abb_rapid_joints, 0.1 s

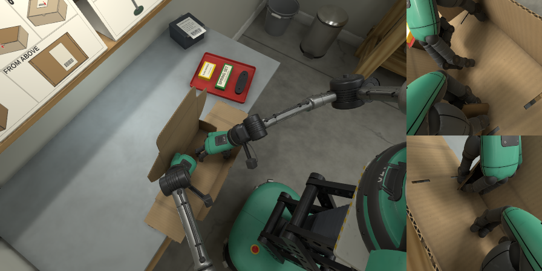R joints 40 24 -65 97 26 -58 28, 457 32 17, 1 0 -100, 80 60 1, 71, tips 14 4 125, 24 89 125, 5 90 125, -10 40 66, -21 39 59. L joints 44 40 -54 86 69 -60 -60, 513 153 23, 24 19 -95, -8 98 18, 0, tips 23 -40 125, 23 -55 125, 5 -46 121, -10 -44 56, -21 -42 51. Torso joints 314. Base. Camera 355 321 814, 20 -38 -90, -83 -55 5
T_ROB_R: MoveAbsJ [39.6,24.5,-64.6,96.6,26.3,-58.1,27.8], vmax, fine, tool0;
T_ROB_R: g_MoveTo 71.2;
T_ROB_R: Set_thumb [14.1,3.5,124.6];
T_ROB_R: Set_index [23.6,89.4,125.3];
T_ROB_R: Set_middle [5.4,90.0,125.3];
T_ROB_R: Set_ring [-9.8,40.1,65.9];
T_ROB_R: Set_little [-21.0,38.8,59.4];
T_ROB_L: MoveAbsJ [43.9,39.8,-54.4,86.5,68.6,-60.5,-59.8], vmax, fine, tool0;
T_ROB_L: g_MoveTo 0.0;
T_ROB_L: Set_thumb [22.7,-40.0,124.6];
T_ROB_L: Set_index [23.2,-54.6,125.3];
T_ROB_L: Set_middle [5.1,-45.6,121.3];
T_ROB_L: Set_ring [-10.0,-43.5,56.0];
T_ROB_L: Set_little [-21.5,-41.7,50.7];
Set_torso [313.9];
Set_base [0.0,0.0,0.0];

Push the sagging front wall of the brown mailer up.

T_ROB_R: MoveAbsJ [39.5,24.0,-65.2,95.0,27.4,-57.6,27.0], vmax, fine, tool0;
T_ROB_R: g_MoveTo 54.7;
T_ROB_R: Set_thumb [15.0,8.6,124.6];
T_ROB_R: Set_index [23.6,86.4,125.3];
T_ROB_R: Set_middle [7.4,87.6,125.7];
T_ROB_R: Set_ring [-9.8,40.1,65.0];
T_ROB_R: Set_little [-20.9,39.3,58.4];
T_ROB_L: MoveAbsJ [43.5,38.7,-55.5,85.4,66.3,-59.5,-58.6], vmax, fine, tool0;
T_ROB_L: Set_thumb [17.5,-59.3,117.3];
T_ROB_L: Set_index [21.6,-44.8,121.8];
T_ROB_L: Set_middle [5.1,-45.2,121.3];
T_ROB_L: Set_ring [-10.1,-43.5,55.6];
T_ROB_L: Set_little [-21.5,-42.0,50.5];
Set_torso [313.0];
Set_base [-0.1,0.0,0.0];
